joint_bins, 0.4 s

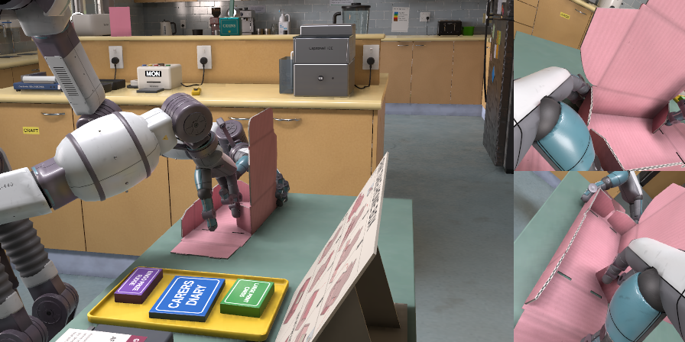R joints 28 27 -26 112 44 -79 -41, 577 -110 834, 16 -15 -98, 30 95 -10, 58, tips 21 8 153, 22 118 153, 8 54 93. L joints 17 30 -15 95 86 -49 2, 599 130 808, -15 -83 -54, -98 19 -2, 119, tips 21 17 149, 30 -138 146, 7 -137 152. Torso joints 539. Base. Camera 820 -1329 1269, -13 96 -26, 99 13 -2

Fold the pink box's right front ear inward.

115 138 152 119 173 134 115 115 128 128 128 127 122 129 128 128 128 127 128 128 127 128 128 127 255 126 128 128 129 128 128 129 128 128 129 128 128 128
